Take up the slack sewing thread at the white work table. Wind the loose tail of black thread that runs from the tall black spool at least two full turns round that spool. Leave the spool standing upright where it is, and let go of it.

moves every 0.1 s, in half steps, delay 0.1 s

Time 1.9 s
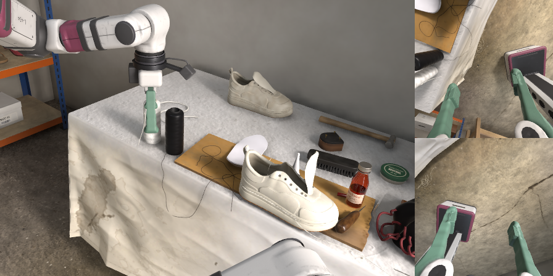C531 R529627299500600500513500401100e471590296 L474608449500600500513500401100e413565454

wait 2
L503502496498500498500
L509504495497502495500
L514506492495502491500
L518506489494502487500
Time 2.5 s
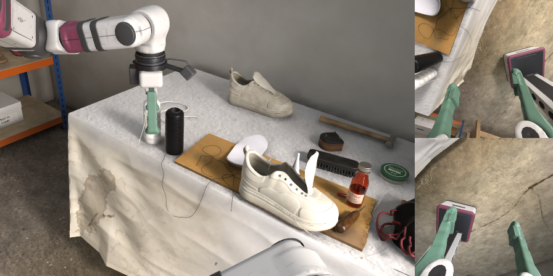C531 R529627299500600500513500401100e471590296 L476609448504600498512498401100e413565454

L523508486494502485500
L529510483493502481500
L534510481490504478500
L538508480490506474500
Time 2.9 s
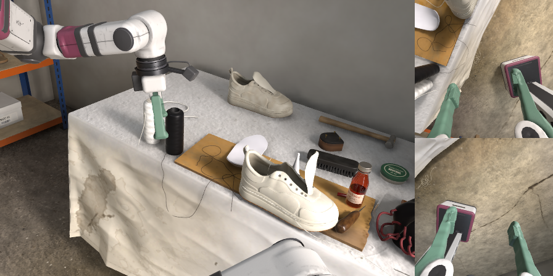C531 R529627299500600500513500401100e471590296 L482611445517598492509490401100e411567452

L542504479489504470500
L546500477490504466500
L549496476490504462500
L550492478491504460500
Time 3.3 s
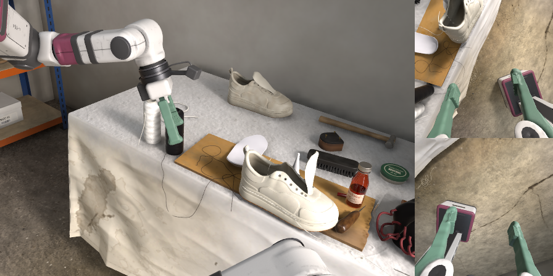C531 R529627299500600500513500401100e471590296 L493611440541590483502481402100e408571450

L552484480491504456500
L550476482492504452500
L547468486494502450500
L542460489495500446500
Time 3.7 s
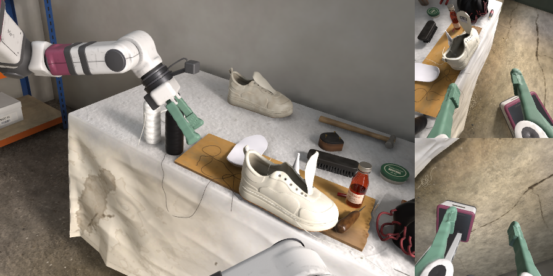C531 R529627299500600500513500401100e471590296 L504606436568569477491476403100e404574446

L538452494498498443500
L531444499500498441500
L520436503502496441500
L509430508504492438500
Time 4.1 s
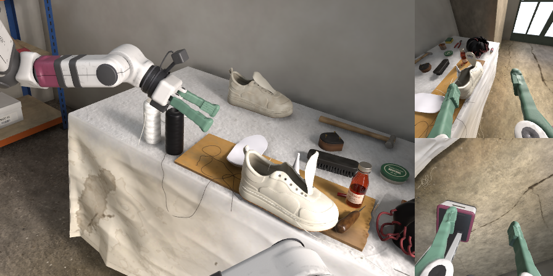C531 R529627299500600500513500401100e471590296 L510594435591534478483481403100e398578441

L496424511509490437500
L483418515513488435500
L474410520526486433500
L472398520557482428500
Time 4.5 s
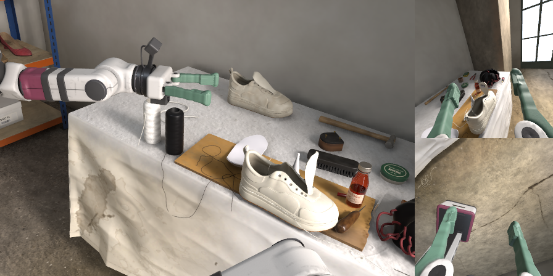C531 R529627299500600500513500401100e471590296 L507576439599489487487501401100e392581435

L485392508597482431500
L502404486622480442500
L514424464630480449500
L519444450632482451500
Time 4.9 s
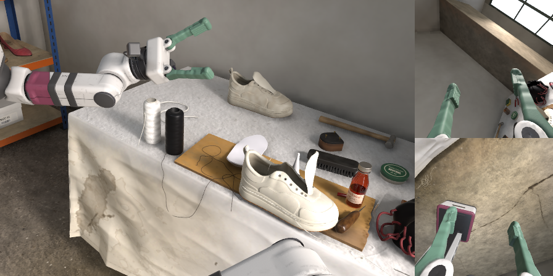C531 R529627299500600500513500401100e471590296 L507556436588461475516576437100e398582437

L520464441630486451500
L519486436628490453500
L519506436625494454500
L518526440623500456500
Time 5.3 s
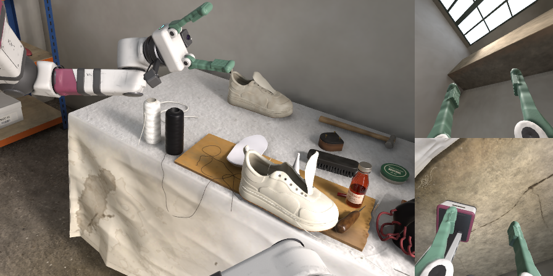C531 R529627299500600500513500401100e471590296 L511552422578470445550583526100e409580442

L516542444619506457500
L509554447615516457500
L496564451612528460500
L485574457607536465500
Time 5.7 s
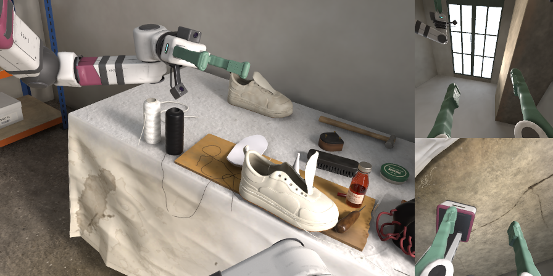C531 R529627299500600500513500401100e471590296 L513564410565505424574515565100e419576446

L479580470600542470500
L473584489595546478500
L472584509590548483500
L475580530583546490500
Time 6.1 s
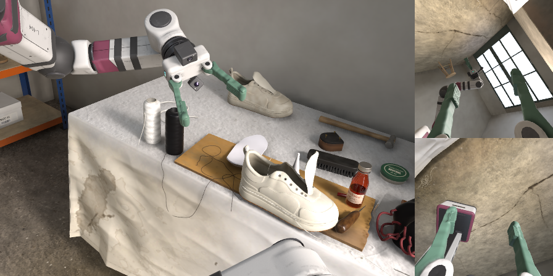C531 R529627299500600500513500401100e471590296 L507582407544551426588462527100e426572449

L476572547576542497500
L478560559571540502500
L479548565564536505500
L480538568556530507500
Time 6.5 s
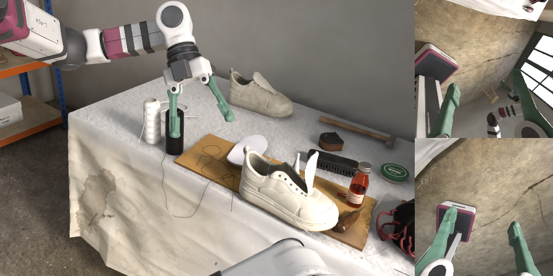C531 R529627299500600500513500401100e471590296 L502596420526584452589460477100e432568451

L480526568549526510500
L483516566544522514500
L484510560538518513500
L485504552533514512500
